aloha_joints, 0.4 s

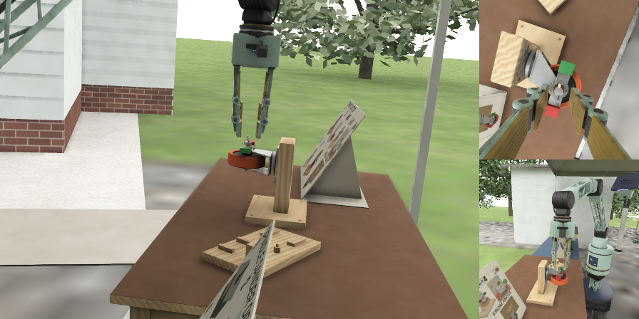R joints -16 46 65 0 69 -35, 942 270 218, 0 0 -100, -78 63 0, 40. Torso joints 31. Base. Camera -33 -762 450, 66 72 -22, 74 -66 7
[-0.287, 0.795, 1.140, 0.003, 1.204, -0.605, 0.23, 0.031, 0.000, 0.000, 0.000]

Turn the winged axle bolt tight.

[-0.287, 0.802, 1.155, 0.003, 1.182, -0.623, 0.23, 0.031, 0.000, 0.000, 0.000]
